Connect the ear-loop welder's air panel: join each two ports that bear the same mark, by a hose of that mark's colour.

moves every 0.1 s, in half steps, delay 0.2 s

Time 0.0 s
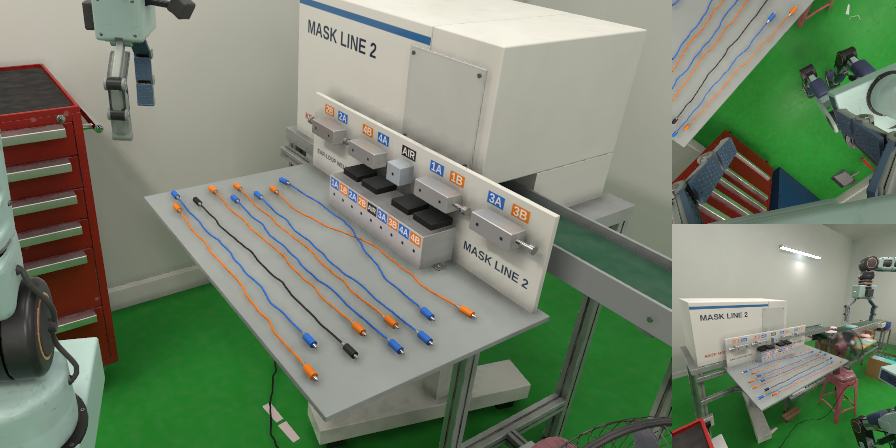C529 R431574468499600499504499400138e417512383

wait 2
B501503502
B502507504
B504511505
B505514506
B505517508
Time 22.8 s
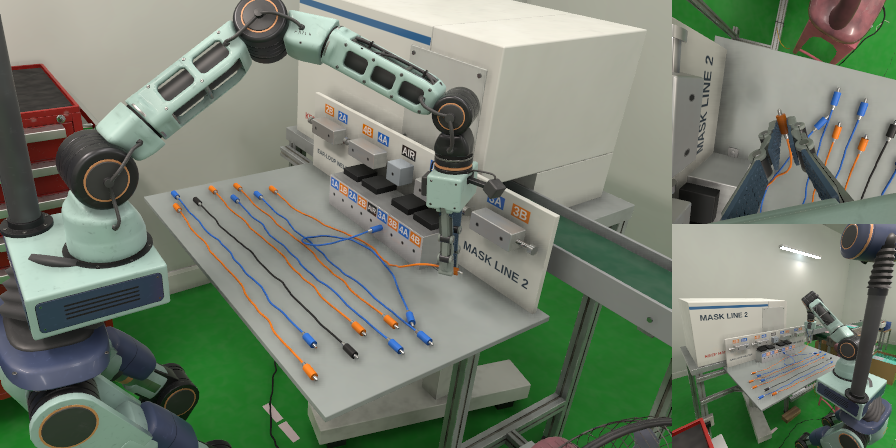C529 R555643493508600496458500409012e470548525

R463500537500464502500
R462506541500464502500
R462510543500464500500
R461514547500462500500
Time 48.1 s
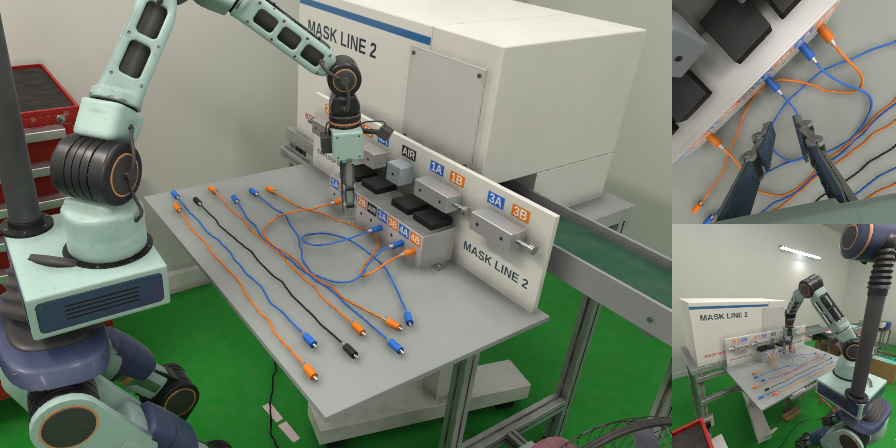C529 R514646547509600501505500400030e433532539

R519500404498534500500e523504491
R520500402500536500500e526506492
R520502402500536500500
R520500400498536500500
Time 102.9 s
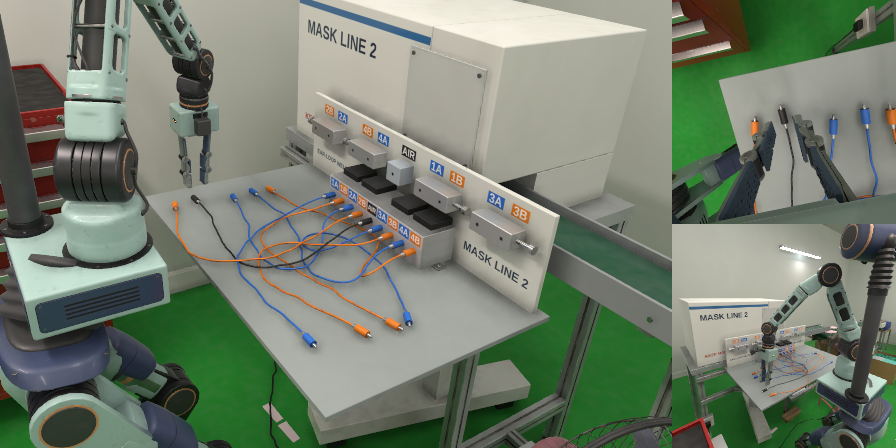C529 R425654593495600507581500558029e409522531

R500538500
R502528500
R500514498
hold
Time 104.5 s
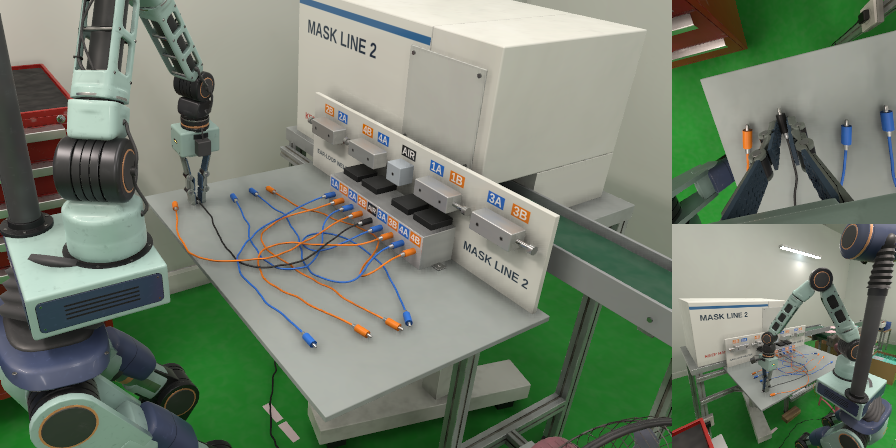C529 R425664593495600507582500557012e410525535

R550428489500528500500
R565428486500534500500
R571432483500536500500
R571436483498536500500
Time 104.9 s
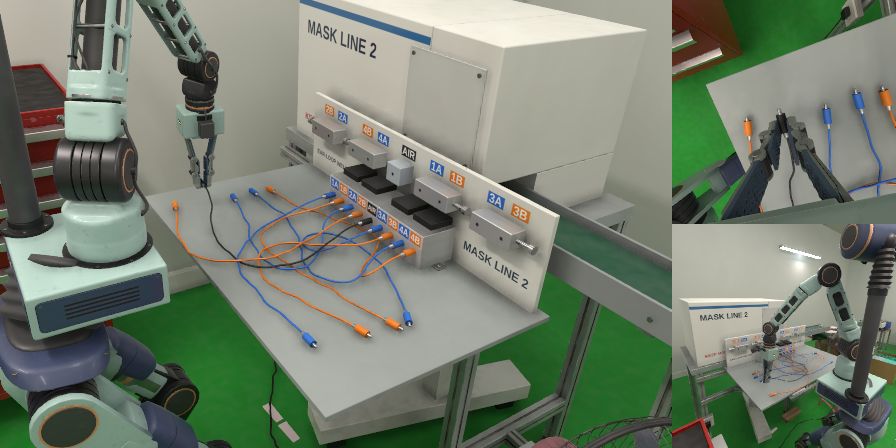C529 R431651591496600508589500545012e410520527

R571438483498536500500
R573442484500536500500
R576450482500536500500e503496486
R578462481498536500500
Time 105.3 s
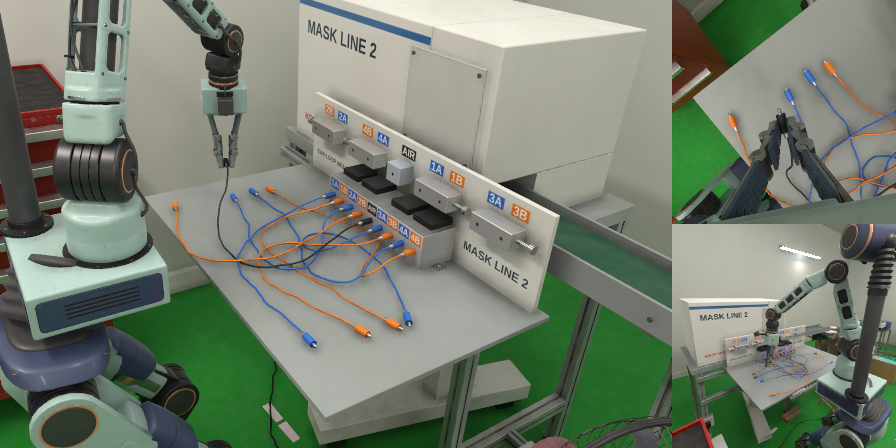C529 R448634587498600509599500515012e413517517

R580468479498536500500
R586480474500536500500
R588488473500536498500
R590496473500538498500
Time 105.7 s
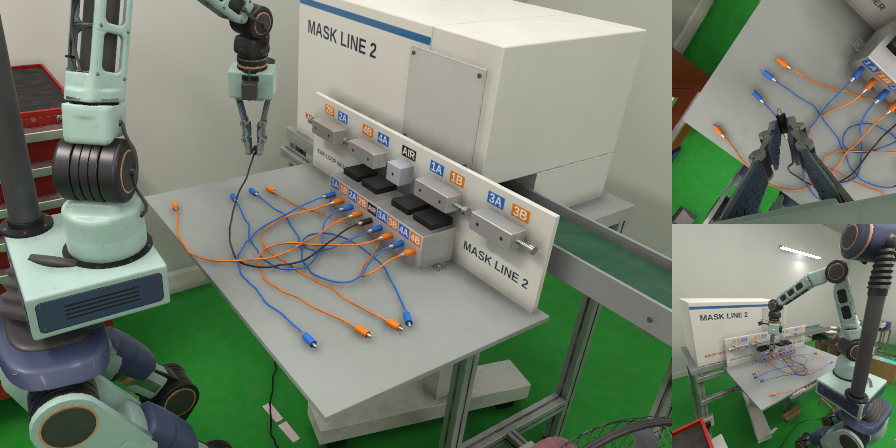C529 R466626583500600509599501487012e415517517

R592500471500536498500
R592502471500536500500
R593502469498536500500
R590502471498536498500
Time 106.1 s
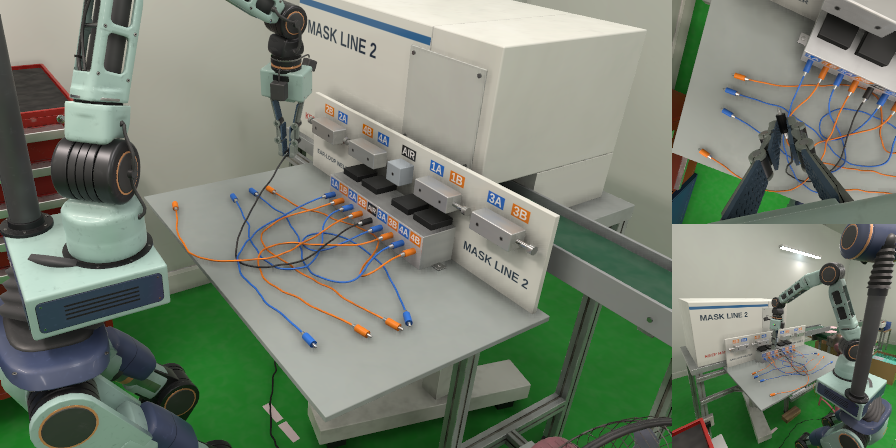C529 R486625576503600508592500460012e421520523

R591502469500536498500
R590504471500536498500e539528535
R590508473500536500500e543534538
R589514477500536498500
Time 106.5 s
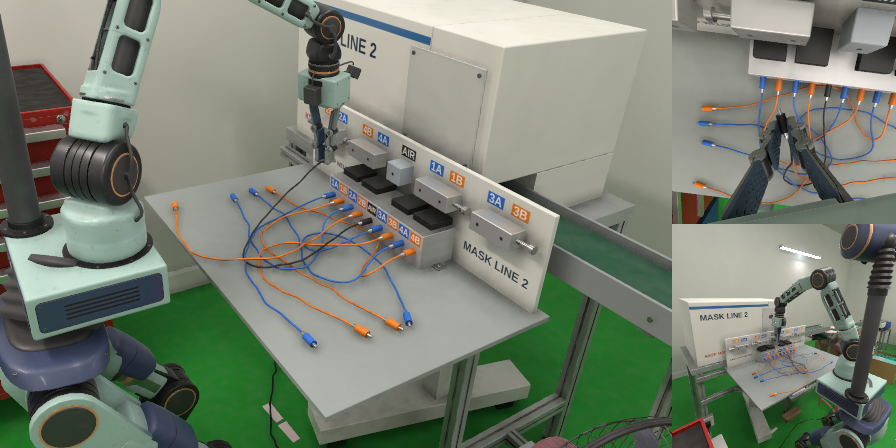C529 R506626570505600507577500437012e430525530

R582520479500534498500
R563520485500526498500
R543516491500518498500
R521508497
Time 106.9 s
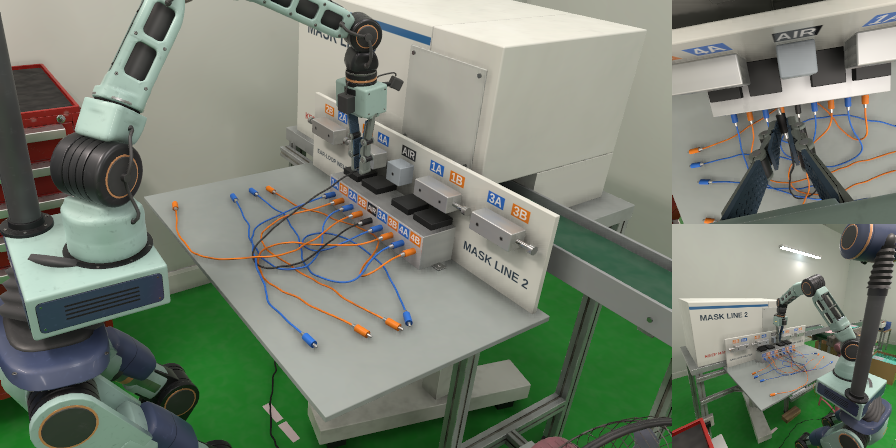C529 R522628565506600505560500420012e438532536

hold
R500500502500500500500
hold
hold
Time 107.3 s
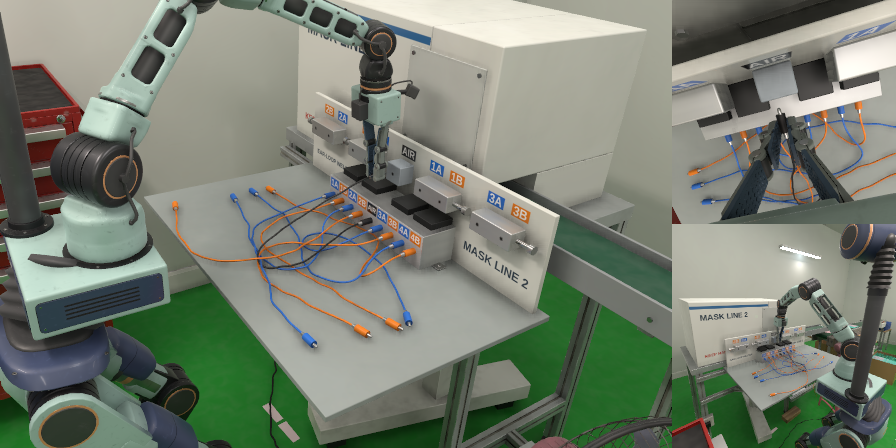C529 R528631564508600505553500415012e443535538

R511502498
R523504499
R524504503
R519502506
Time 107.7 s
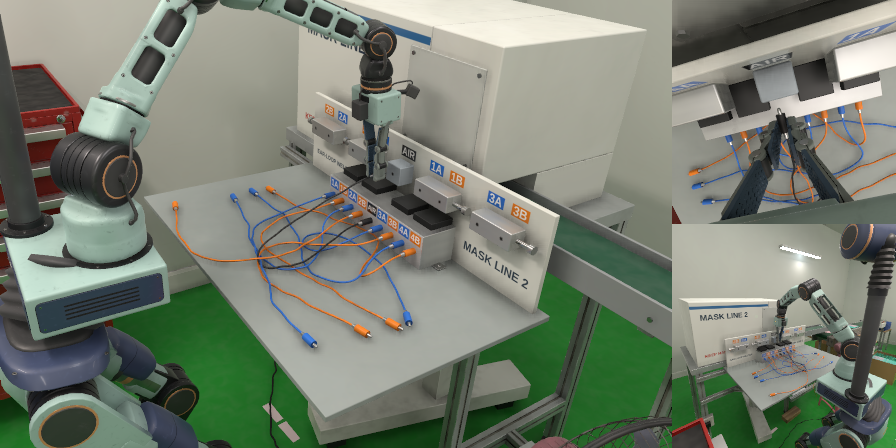C529 R530631564507600504553500415012e445536538

R520498513503500497500
R527496516503500495500
R532496522504500493500
R539494525506500491500
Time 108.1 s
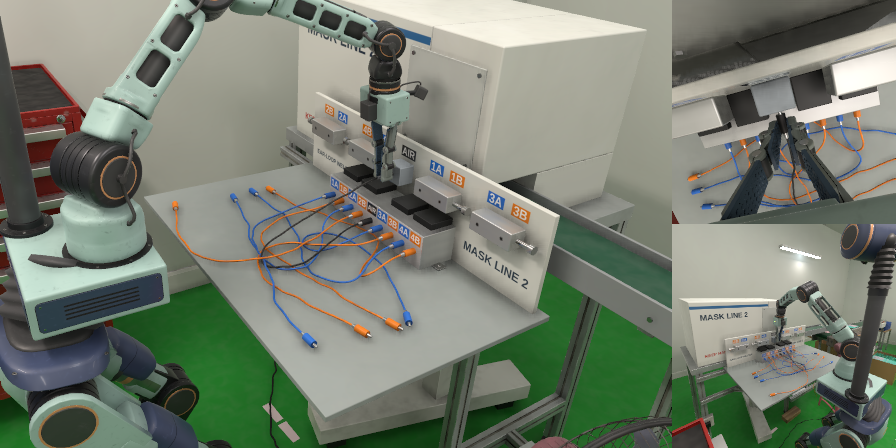C529 R533631565507600504553500415012e448539539

R536494522507500489500
R531494519
R520496513504500491500
R511498507503500495500
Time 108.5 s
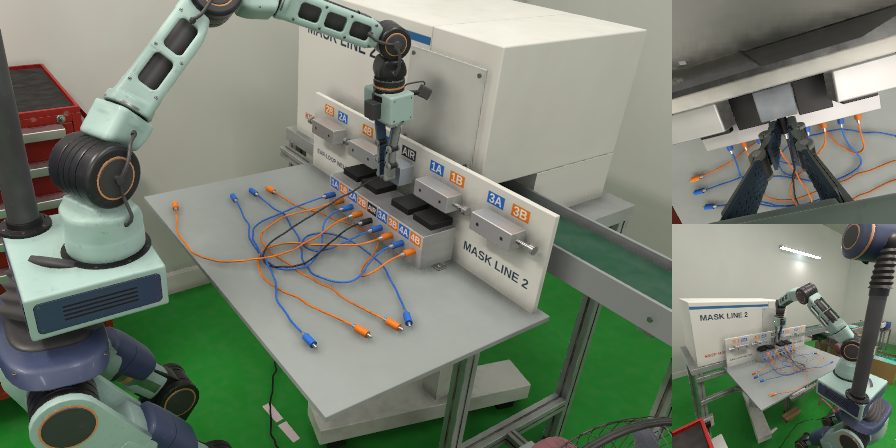C529 R535631566506600504553500415012e449541539

R500500500503500497500
R493502496500500498500
R493502494
hold
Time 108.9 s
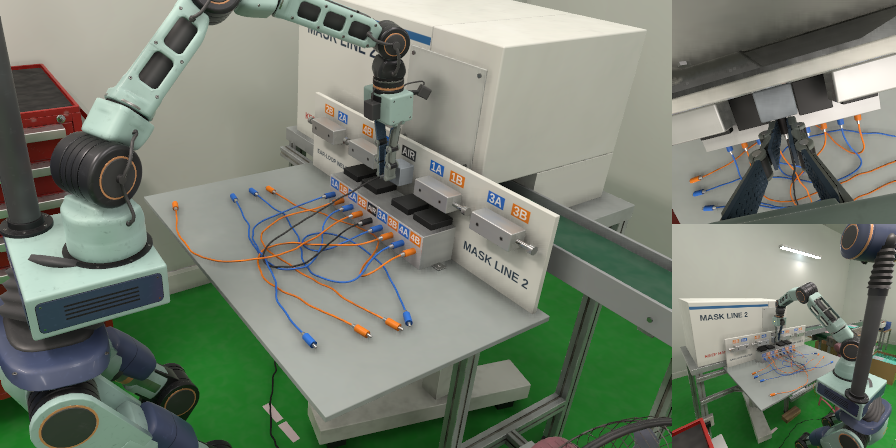C529 R535631566507600504553500415012e448539539

hold
R493500496499500504517
hold
R497500497
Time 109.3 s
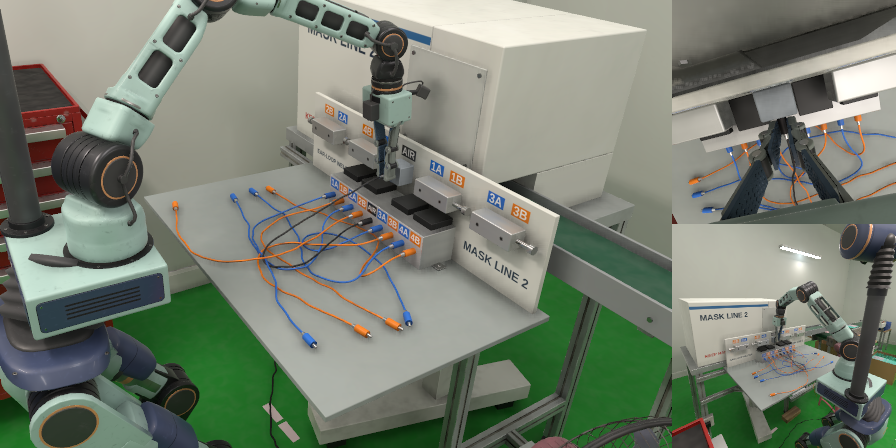C529 R534631566508600505553500415013e448539539

hold
R498488500500498498500
R494464499500494498500
R476454505500486500500e475480492
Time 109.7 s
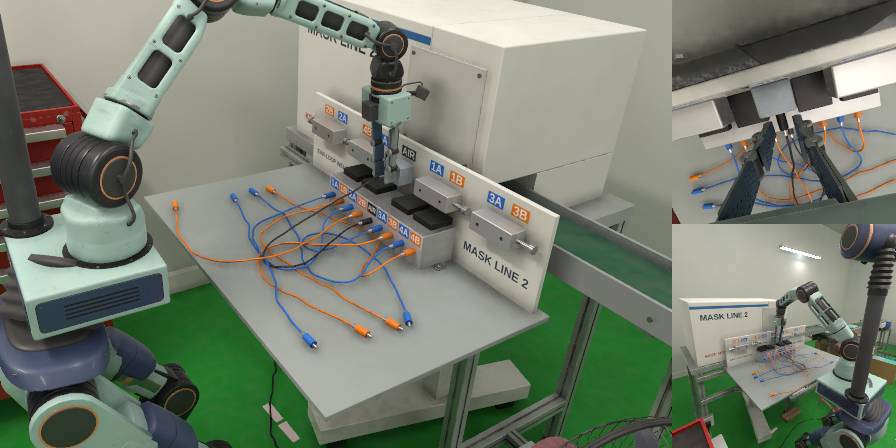C529 R533631565506600504553500415029e447538538

R452462520500474500500
R435478535500466500500
R430490538500464500500
R428498539498464500500
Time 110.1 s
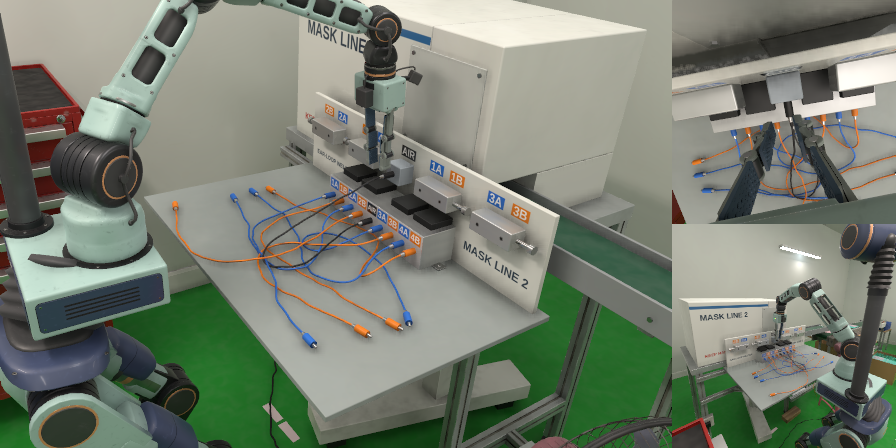C529 R526623568506600506565500424029e440532535

R427500541498464500500
R427500543500464500500
R427500541500464502500
R425500541500464502500
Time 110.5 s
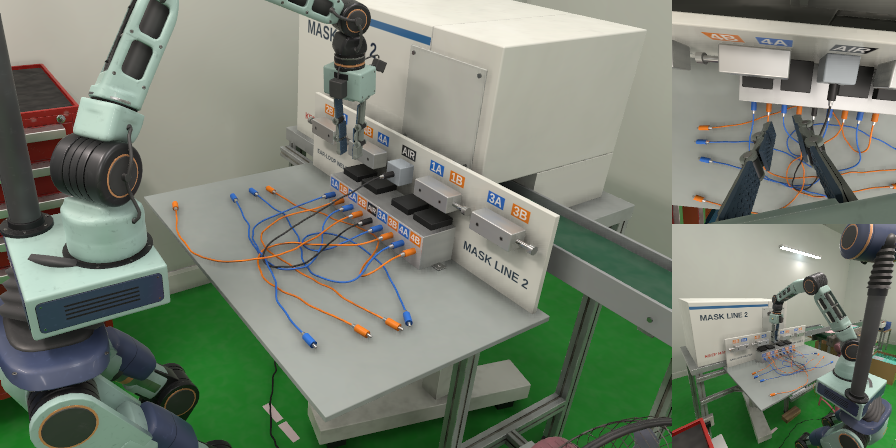C529 R510622577505600507584499445029e431527532

R427500541500462500500
R429498542500464500500
R427500541500464502500e474494498
R427502541500464502500
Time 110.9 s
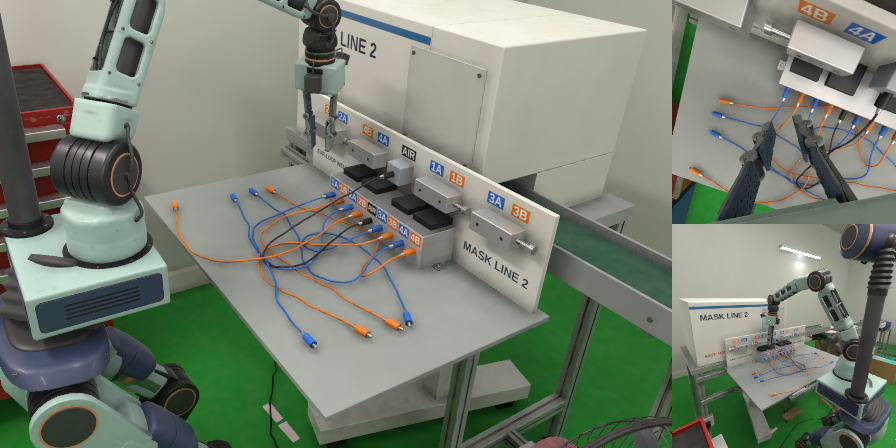C529 R494622586503600508596499471029e425524530

R430506540500464500500
R436512537500462500500
R441522534500464502500
R446534531502464502500
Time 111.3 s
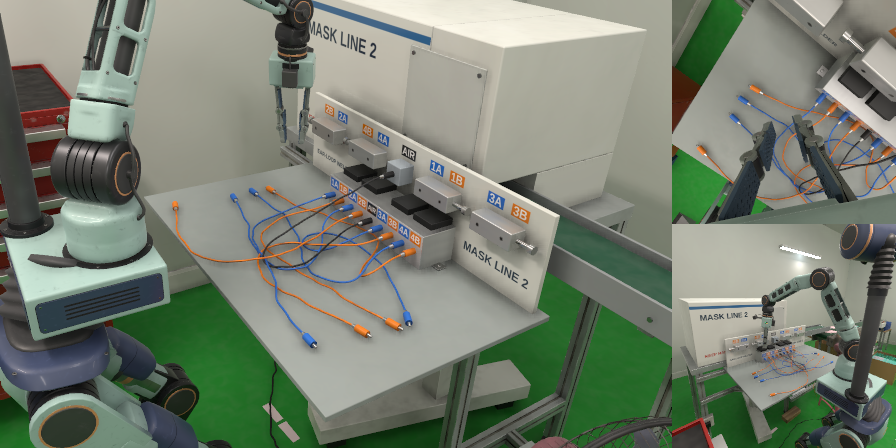C529 R479623595501600508600499498029e420523530

R451544528502464500500
R458552523500464500500
R465562521500464500500
R469570518500464500500
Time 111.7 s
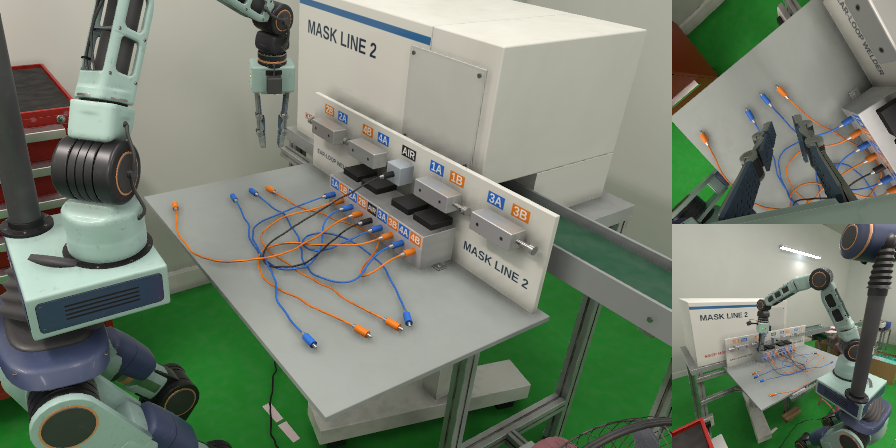C529 R467631601498600508597500526029e420525533

R474572517502466500500e507522534
R476564515502470500500
R483548511500478500500
R491528504500486500500
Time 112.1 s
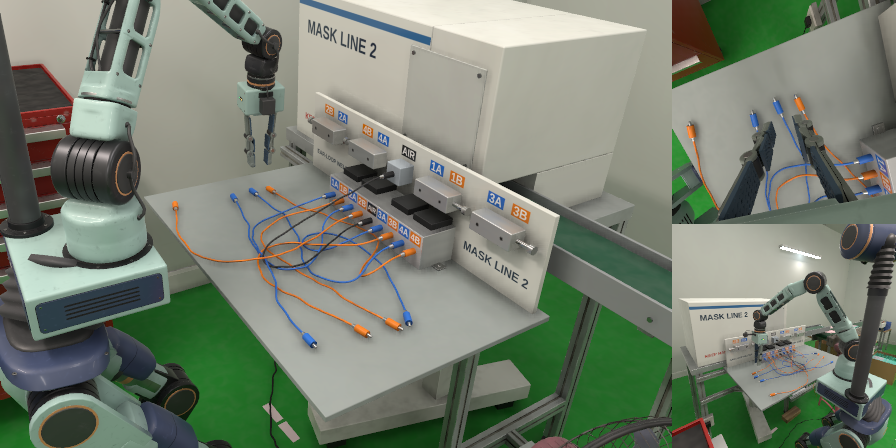C529 R461645605496600507588500548029e421528539

R496512501
hold
hold
hold
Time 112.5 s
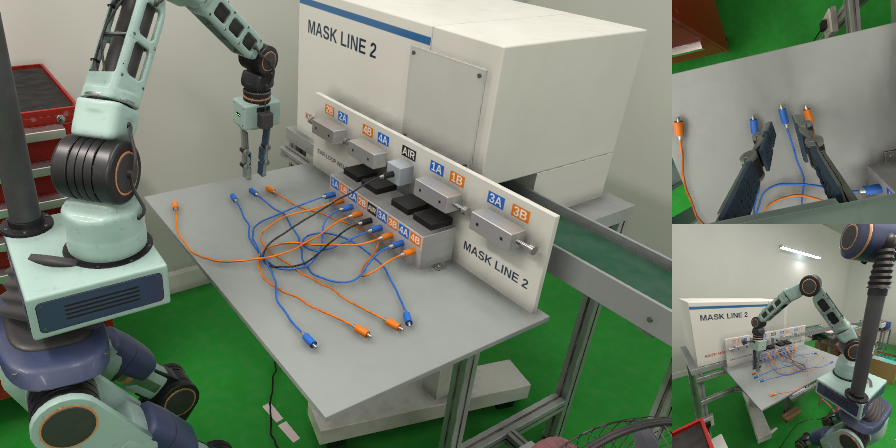C529 R459652606495600507581500558029e422531542

R502516500
R500534500500502500500
R500546500
R500546500500502500500
